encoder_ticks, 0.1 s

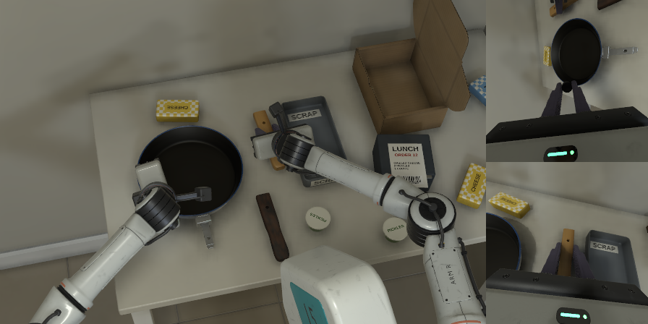R joints 88 15 -97 56 -123 52 56, 776 -128 20, 71 0 -71, 0 -100 0, 30. L joints 100 41 -85 99 -114 74 154, 632 160 160, 66 -9 -74, -75 -8 -66, 25. Torso joints 267. Camera -166 231 1481, 51 -16 -85, -29 -96 1
3054,2224,940,2685,649,2636,2680,30,3186,2509,1081,3172,755,2889,3797,25,267

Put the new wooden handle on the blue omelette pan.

3097,2249,953,2757,658,2692,2697,0,3186,2510,1082,3173,755,2890,3798,0,267
